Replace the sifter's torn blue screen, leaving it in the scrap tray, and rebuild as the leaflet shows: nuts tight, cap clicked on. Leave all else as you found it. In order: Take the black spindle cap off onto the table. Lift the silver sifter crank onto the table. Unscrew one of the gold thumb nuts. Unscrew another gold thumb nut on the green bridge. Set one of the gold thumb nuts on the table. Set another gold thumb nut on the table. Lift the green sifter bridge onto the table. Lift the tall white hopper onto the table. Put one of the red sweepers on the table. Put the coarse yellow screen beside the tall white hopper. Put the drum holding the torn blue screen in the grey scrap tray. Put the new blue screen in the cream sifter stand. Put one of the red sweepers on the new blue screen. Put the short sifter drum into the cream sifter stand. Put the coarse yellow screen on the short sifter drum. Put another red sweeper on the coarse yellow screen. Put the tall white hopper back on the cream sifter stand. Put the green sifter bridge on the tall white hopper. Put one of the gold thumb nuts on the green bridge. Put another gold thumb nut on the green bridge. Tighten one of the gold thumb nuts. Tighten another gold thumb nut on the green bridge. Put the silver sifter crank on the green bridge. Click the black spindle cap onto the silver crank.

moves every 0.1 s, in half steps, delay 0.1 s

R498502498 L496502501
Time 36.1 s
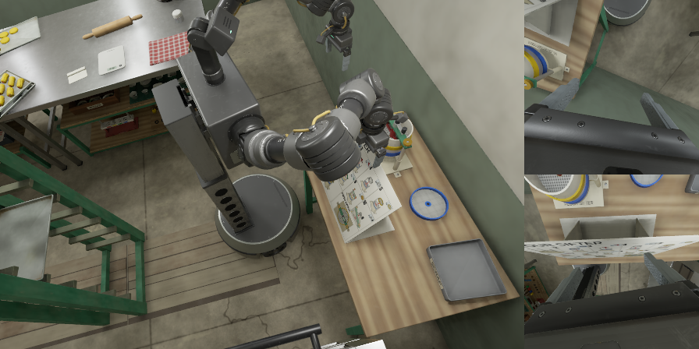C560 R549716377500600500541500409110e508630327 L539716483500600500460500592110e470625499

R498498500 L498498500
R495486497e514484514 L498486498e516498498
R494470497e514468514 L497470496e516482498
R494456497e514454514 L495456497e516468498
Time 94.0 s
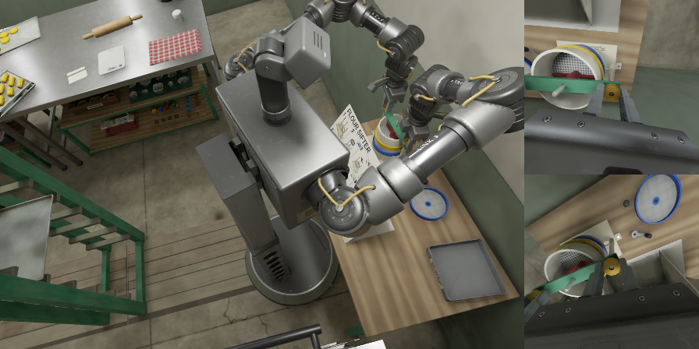C560 R591740398500600500511500401028e596631348 L582740439500600500483500599027e535649473

L496502498500494500500
R498500498500508500500 L496502498500508500500
R498502498500548500500 L496502498500546500500e507492487
R498502500500590500500 L496502498500590500500
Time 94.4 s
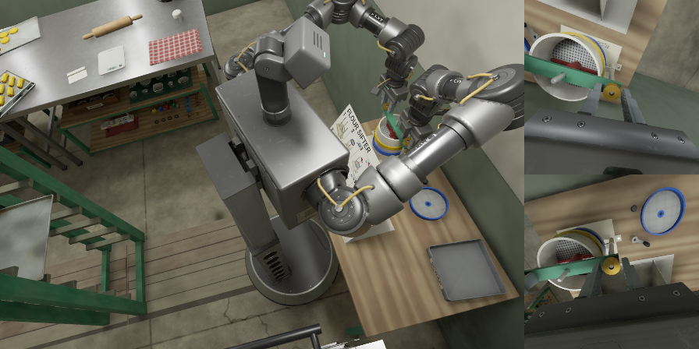C560 R591740398500600500525500403036e596631348 L582740439500600500470500596036e534651474

R496502500500616500500 L496500498500616500500
R496500498500622500500 L496500500500622500500e507476481
R498502498500624500500 L496500500500622500500
R498502498500624500500 L498500498500624500500
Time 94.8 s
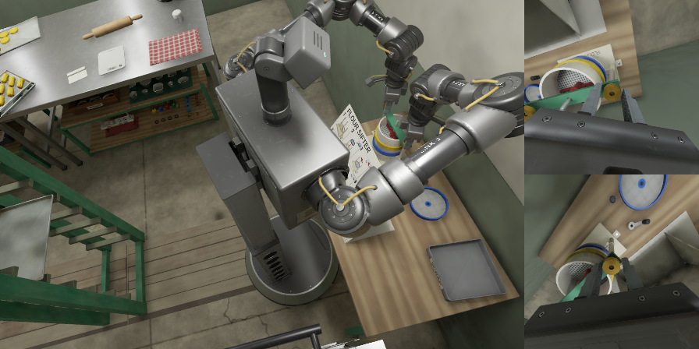C560 R591740398500600500458500409036e598635346 L582741439500600500537500593036e535646472

R498502498500622500500 L496500498500622500500
R498500498500622500500e510526497 L496500498500622500500e508478477
R498500498500622498500 L496500500500622500500
R496500498500622498500 L498500498500622500500
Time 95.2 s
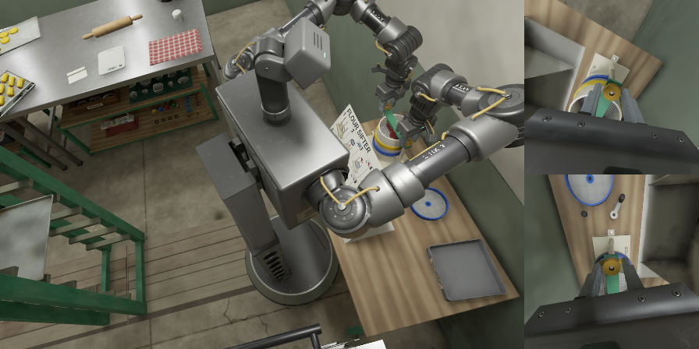C560 R592740398500600500404500471036e601640344 L582741439500600500594500535036e535641469

R494502498500624500500 L496502498500624498500
R496502498500622500500 L496500498500622498500e505494488
R498502498500622500500 L496500500500622500500e506508496
R498502500500622500500e500510504 L498500500500622500500
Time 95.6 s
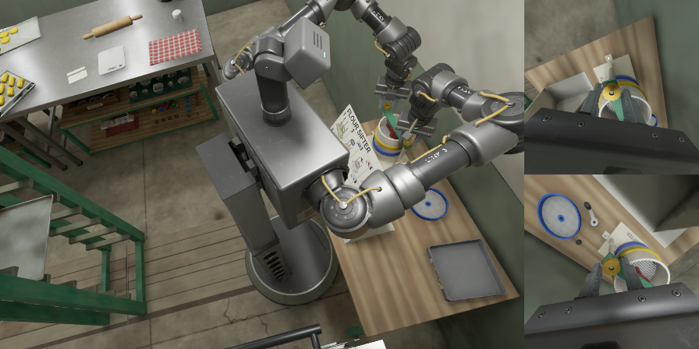C560 R591740398500600500414500551036e603645343 L582740439500600500589500454036e535636467

R496502500500622500500e498504506 L496502500500622500500e508512493
R496500498500622500500 L496502500500622498500e506510496
R494500498500624500500e498506506 L496502498500624500500e506516500
R496500498500624500500 L498500498500622500500e506514498
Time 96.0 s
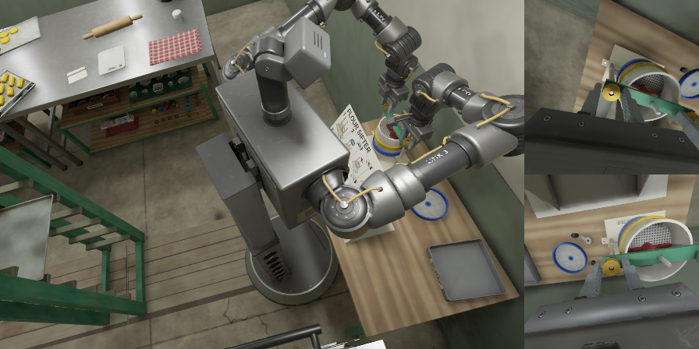C560 R591740398500600500479500598036e603647342 L582740439500600500526500404036e535636467

R498500500500622500500e498506506 L498500498500622500500
R498502498500622500500e498502506 L496502500500622500500e506508494
R498502498500622500500 L496500500500622498500e506508496
R496500498500624500500e498504506 L496502498500624500500e506516500
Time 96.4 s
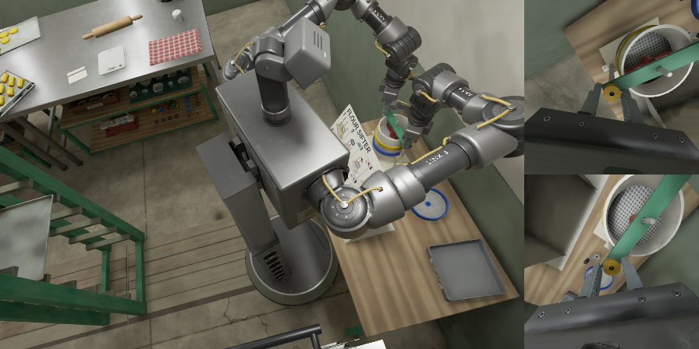C560 R591740398500600500558500581036e603647342 L582740439500600500447500415036e535636466

R496500500500622500500e498504506 L496500500500622500500
R496500500500622500500e498504506 L496502498500624500500e508510493
R496502498500622500500e497502508 L496500498500622500500
R496502498500614500500 L496502498500614500500
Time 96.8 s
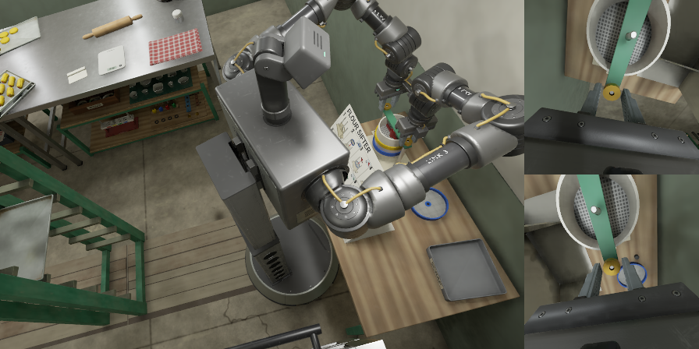C560 R591740398500600500599500512036e603647342 L582740439500600500401500483036e535636466

R496500498500578500500 L498500500500578500500
hold
hold
hold
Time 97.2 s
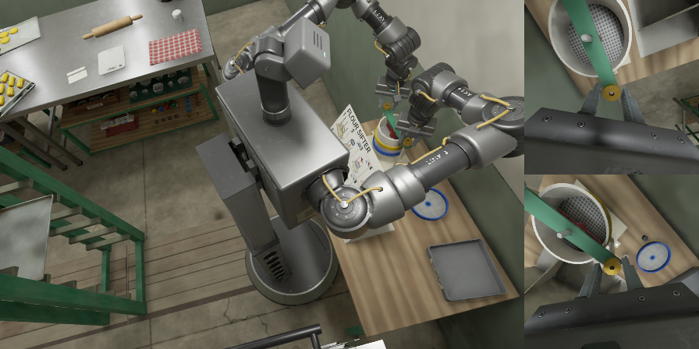C560 R591740398500600500591500458036e603647342 L582740439500600500407500537036e535634464

R498502498500500500500
hold
hold
L494502498
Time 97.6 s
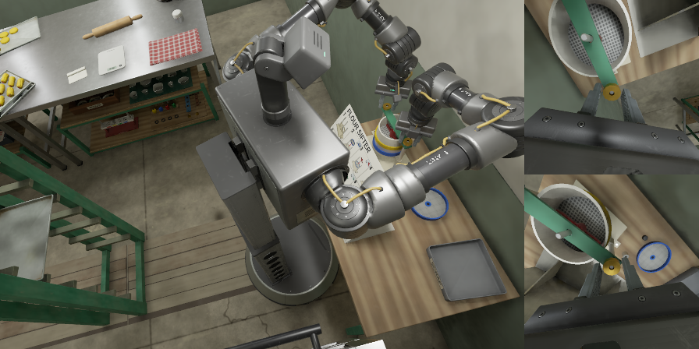C560 R591740398500600500591500458036e604648342 L582740439500600500407500536036e535634464

hold
R496500500
hold
hold
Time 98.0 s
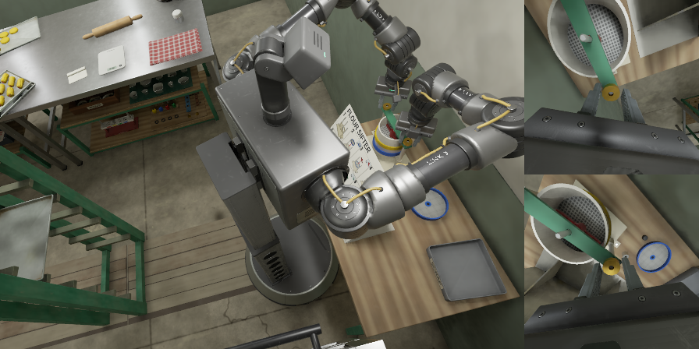C560 R591740398500600500591500458036e604648342 L582741439500600500407500536036e535634465

R496502498500500500464 L498500498500500500464
hold
hold
hold
hold
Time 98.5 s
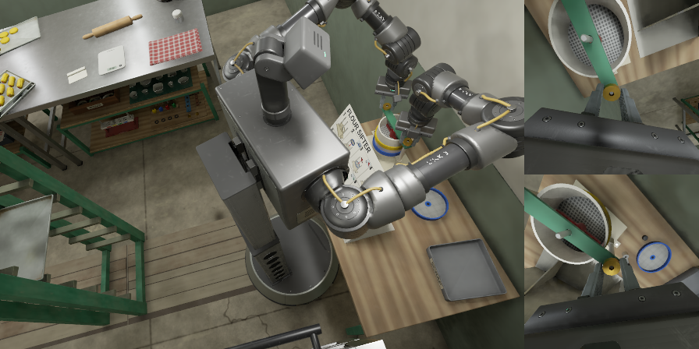C560 R591740398500600500591500458029e604648342 L582740439500600500407500536028e535634465

hold
R496500498500492500500 L496500500500494500500
R496500498500454500500e495492508 L496500500500454500500
R496500498500412500500 L496500500500412498500
R496500498500384500500 L496500500500384498500
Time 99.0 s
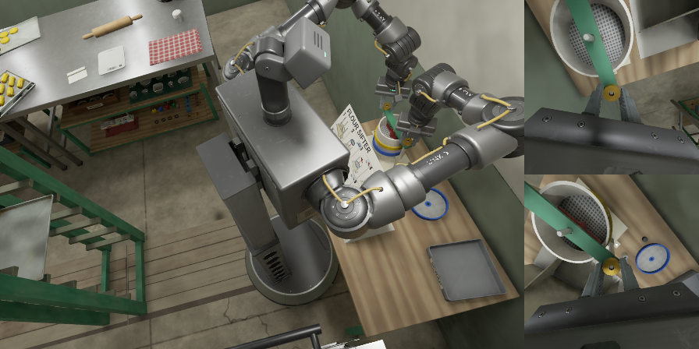C560 R591740398500600500595500468029e603647342 L582740439500600500404500527028e535634465

R496500498500380500500e489478513 L496500500500380500500
R496500498500378500500 L496500500500378500500
R496500498500378500500 L496500500502378500500
R496500498500378500500 L496500500500376500500
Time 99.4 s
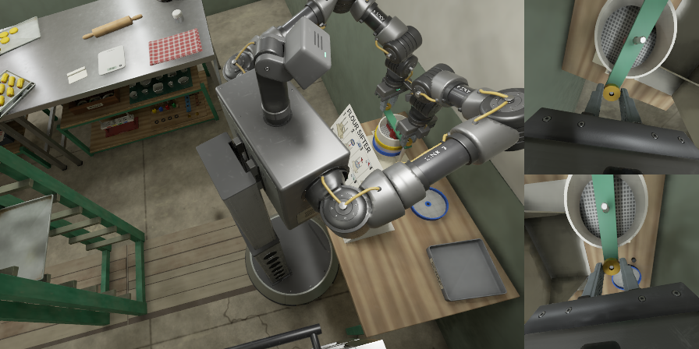C560 R591740398500600500589500545029e602642343 L582740439500600500413500450028e535640469

R496500498500378500500e485480517 L496500500500376500500
R496500498500378498500 L496500500500378500500
R496500498500378498500 L496500500500378500500
R496500498500378498500 L496500500500378500500e506518498
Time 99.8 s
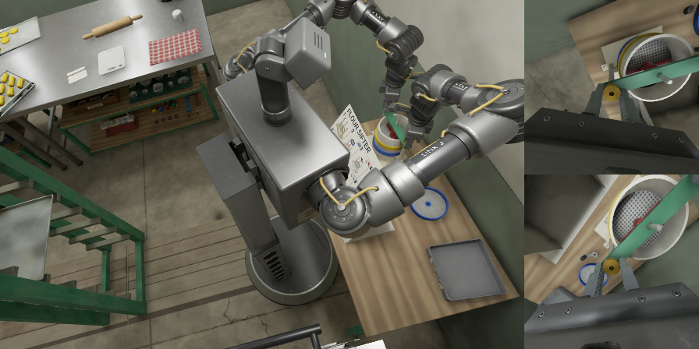C560 R591740398500600500527500596029e599637345 L582740439500600500479500402028e534646472

R496500498500376500500 L496500500500378500500e506510496
R496500498500376500500e493494513 L496500500500378500500e505500490
R496500498500378500500 L496500500500378500500e506506494
R496500498500378500500e502512504 L496500500500376500500e505502492
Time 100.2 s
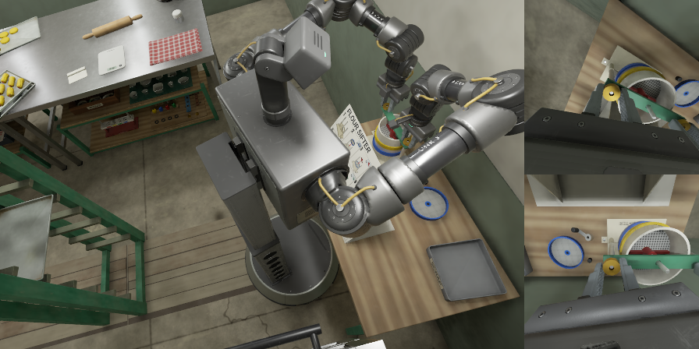C560 R591740398500600500447500585029e597633347 L582740439500600500557500418028e534648473

R496500498500378498500 L496500500500378500500e506506494
R496500498500378500500e504512502 L496500500500378500500e505506492
R496500498500378500500e500508504 L496500500500378500500e507504491
R496500498500378500500e504514502 L496500500500376500500e507506491
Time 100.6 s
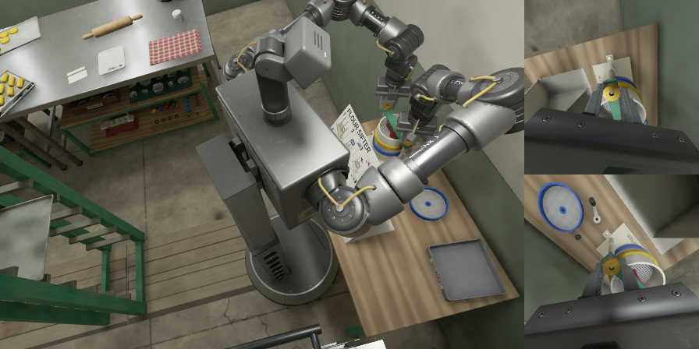C560 R591740398500600500402500519029e597632347 L582740439500600500599500487028e534648473

R496500498500378498500e500508504 L496500500500378500500e509502489
R496500498500378498500 L496500500500378500500e507506491
R496500498500378500500e500508506 L496500500500380500500e507502489
R496500498500378500500e502510504 L496500500500378500500
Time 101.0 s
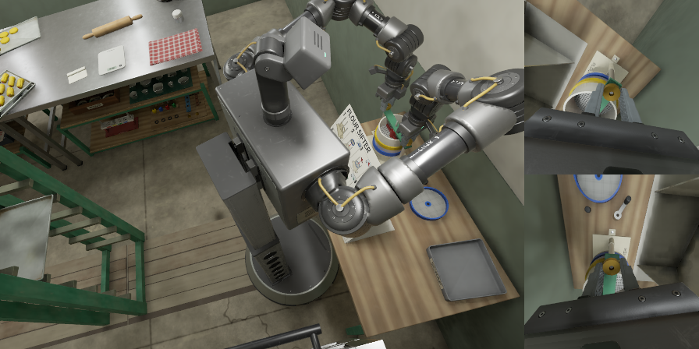C560 R591740398500600500420500440029e597632347 L582740439500600500576500564028e534647473

R496500498500376500500e504514500 L496500500500376500500e507504491
R496500498500378498500 L496500500500378500500
R496500498500386500510 L496500500500386500510e506514496
R496500498500424500507 L496500500500424500507
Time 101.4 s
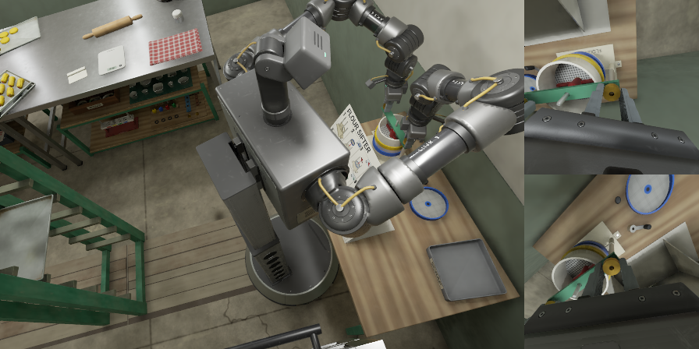C560 R591740398500600500490500401029e597632347 L582740439500600500505500600028e534648473

R496500498500466500500 L496500500500466500500
hold
R498500500500508500500 L496502496500508500500
R498500498500548500500 L496502496500548500500
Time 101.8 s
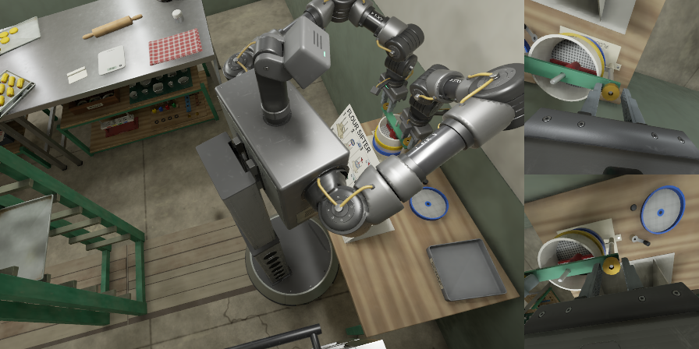C560 R591740398500600500524500403036e595630348 L582740440500600500470500596035e534649473

R498502498500590500500 L498500498500590500500
R498502498500616500500 L498500498500614500500e507480483
R498502500500622500500 L496500498500622500500
R498500498500622500500 L496502498500624500500
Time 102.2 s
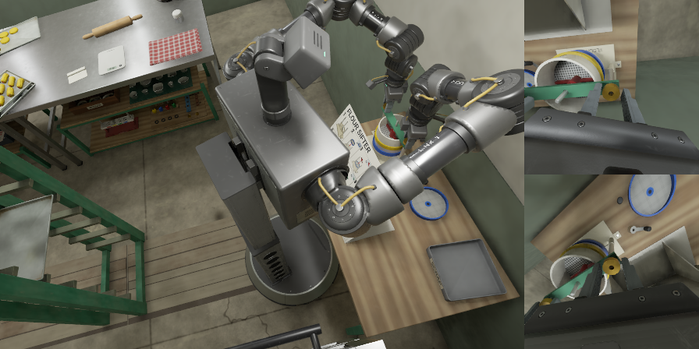C560 R591740398500600500475500403036e598633347 L582740439500600500519500598035e534646472

R496500498500622498500 L496502498500622500500e506476479
R496502498500622498500 L496500498500622500500
R496502498500622500500 L496500500500622500500
R498502498500622500500 L496500500500622500500
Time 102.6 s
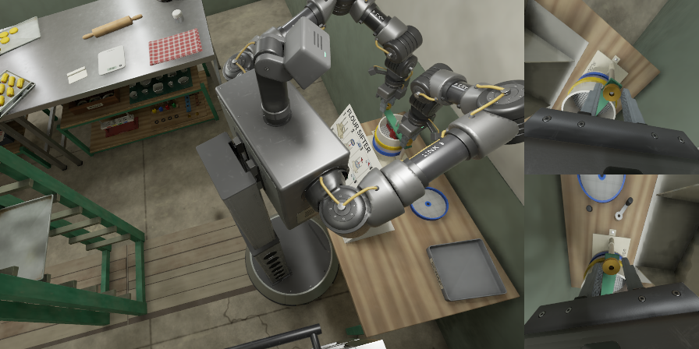C560 R591740398500600500411500453036e600639344 L582740439500600500586500551035e535641470

R498500500500622500500e506526502 L498500498500622500500
R496500500500622500500 L498500498500622500500e507494485
R496500500500622500500 L496502500500622500500
R496502498500622500500 L496502500500622498500e504504496
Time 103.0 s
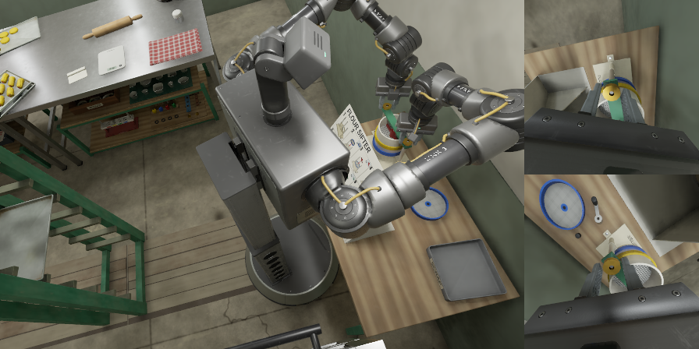C560 R591740398500600500406500534036e602643343 L582740439500600500596500471035e535636467

R496502498500622500500e502516504 L496500500500622498500e504510498
R496502498500622500500e498506506 L496500498500622500500e506512498
R498500498500624500500 L496502498500622500500e508510493
R496500500500622500500e498504506 L496502500500622500500e507508491
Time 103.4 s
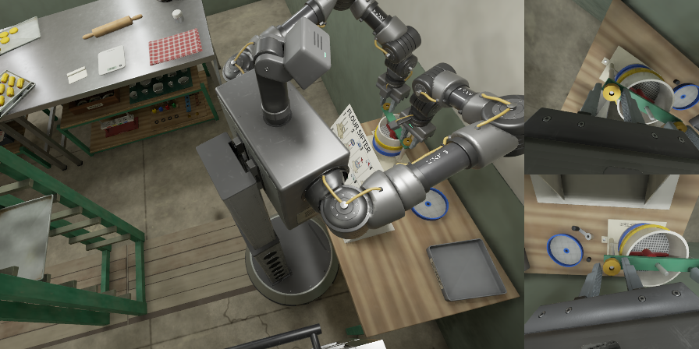C560 R591740398500600500461500592036e603646342 L582740439500600500544500410035e535636467

R496502498500622500500 L496500498500622500500e506512498
R496500498500622500500e495498510 L498500498500622500500
R496502498500624500500e496502506 L496502500500622500500e506508496
R498500498500622500500 L496502500500624498500e506510496
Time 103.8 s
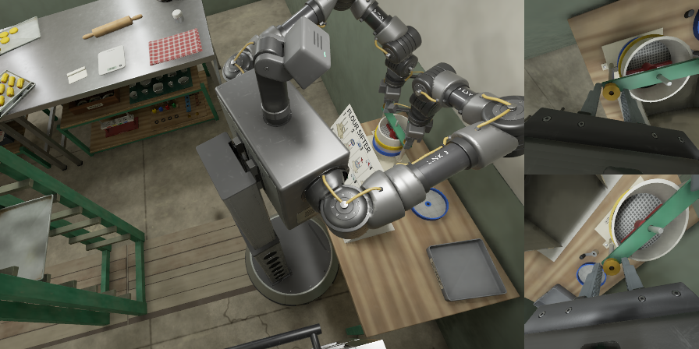C560 R591740398500600501542500591036e603646342 L582740439500600500464500407035e535636467

R496500498500622500500e498506506 L496500498500624500500e504514500
R496500498500622500500e498506506 L498500498500622500500e506512498
R496502500500624500500e498506506 L498500498500622500500e506508496
R496502500500622502500e498504506 L496502500500622500500e506508496
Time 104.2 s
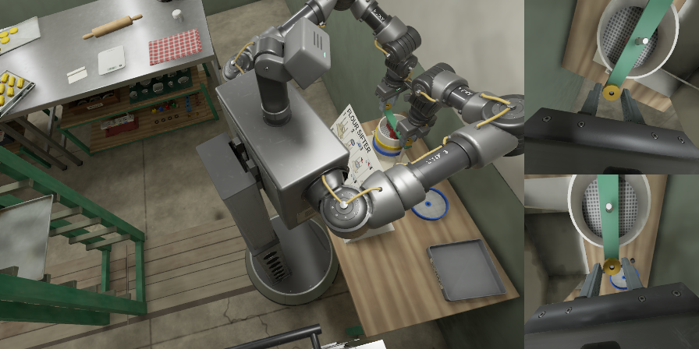C560 R591740398501600500595499530036e603646342 L582740439500600500406500465035e535636467

R498502498500616502500 L496502500500616500500e506506494
R498500498500578500500 L496502498500578500500
hold
hold
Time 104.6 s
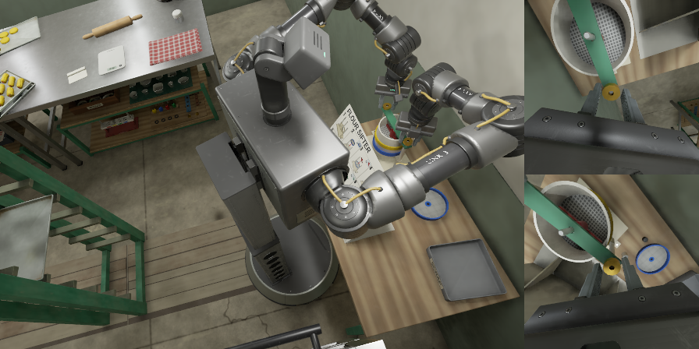C560 R591740398500600500591500459036e603647342 L582740439500600500407500536035e535636467

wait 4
R496500500
hold
hold
L496500500
hold
hold
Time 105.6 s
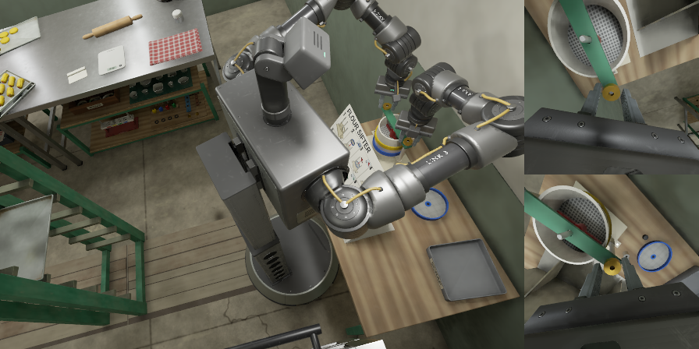C560 R591740398500600500590500457036e603647342 L582740439500600500408500538035e535635466

R498502498 L498502498
R498502498500500500464 L498502498500500500464
hold
R496502498
hold
R496502498500494500500 L496500498500494500500
